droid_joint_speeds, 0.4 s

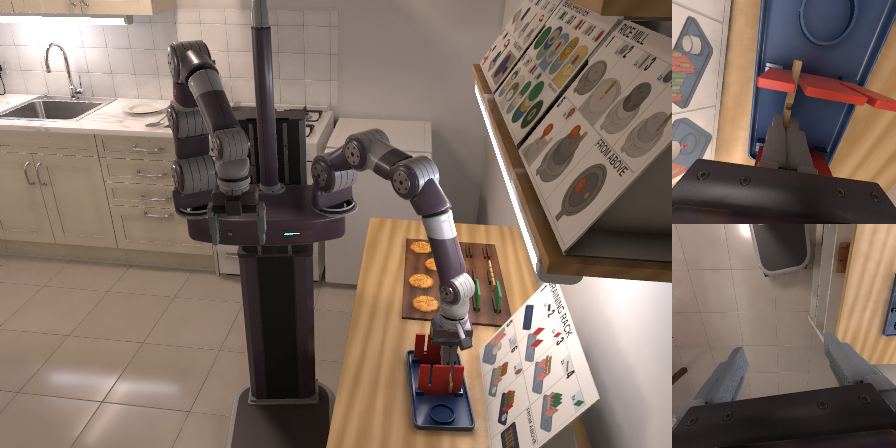R joints -28 7 5 114 0 54 28, 348 -38 389, 0 0 -100, 0 100 0, 94. L joints 38 53 33 68 0 26 137, 408 460 56, 0 0 -100, -8 -100 0, 5. Torso joints 832. Base. Camera 1459 144 998, -89 3 -46, 4 100 0

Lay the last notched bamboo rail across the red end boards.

[0.00, 0.00, 0.00, 0.01, 0.00, 0.00, 0.00, 0.00, 0.00, -0.03, 0.00, 0.03, 0.01, 0.00, -0.01, 0.83, 0.000, 0.000, 0.000, 0.000]
